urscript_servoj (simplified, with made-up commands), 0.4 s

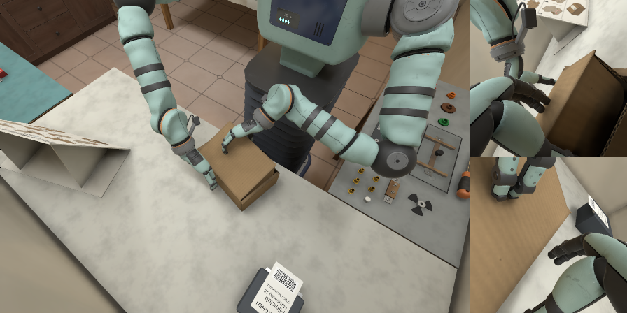R joints 93 35 -120 83 -30 14 109, 494 -40 65, 5 -1 -100, 19 98 1, 81, tips 13 -9 104, 18 87 105, 3 88 105. L joints 46 33 -73 126 30 -93 89, 369 -3 105, 25 -4 -97, -81 54 -23, 69, tips 14 1 105, 17 -81 105, 3 -80 105. Torso joints 305. Base. Camera 660 216 684, -39 -31 -87, -59 80 -2
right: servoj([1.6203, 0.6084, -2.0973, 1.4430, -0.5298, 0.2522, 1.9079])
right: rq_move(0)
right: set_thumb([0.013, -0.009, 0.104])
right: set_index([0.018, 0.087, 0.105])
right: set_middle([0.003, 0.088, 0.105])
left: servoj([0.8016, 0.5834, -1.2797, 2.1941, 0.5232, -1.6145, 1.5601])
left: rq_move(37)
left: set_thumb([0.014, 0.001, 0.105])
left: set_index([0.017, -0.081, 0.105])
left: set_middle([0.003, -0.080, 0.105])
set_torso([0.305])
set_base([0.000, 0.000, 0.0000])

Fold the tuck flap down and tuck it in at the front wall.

right: set_thumb([0.014, -0.009, 0.104])
right: set_index([0.018, 0.086, 0.105])
left: servoj([0.8093, 0.5984, -1.2505, 2.2045, 0.6847, -1.6397, 1.5463])
left: rq_move(24)
left: set_thumb([0.013, 0.004, 0.105])
left: set_index([0.017, -0.085, 0.104])
left: set_middle([0.003, -0.081, 0.105])
set_base([0.000, 0.000, -0.0001])
